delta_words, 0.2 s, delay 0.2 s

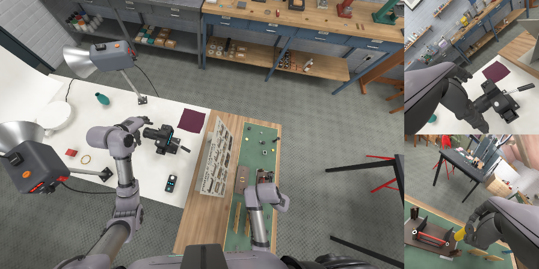R 369 774 -50, 2 100 0, 92 -2 -40, 8, tips 15 30 124, 22 61 125, 5 45 62, -12 42 56, -28 39 51. L -286 620 251, 0 100 0, -29 0 -96, 96, tips 15 12 123, 26 -105 124, 5 -106 125, -16 -106 122, -40 -102 103. Base. Head -3 69. Camera 939, 0 93 36, 100 0 0

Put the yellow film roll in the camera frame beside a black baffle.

R down 43 tipnear 1 close 8t502511497i499489496m500500500r500500500l500500500 B500500500
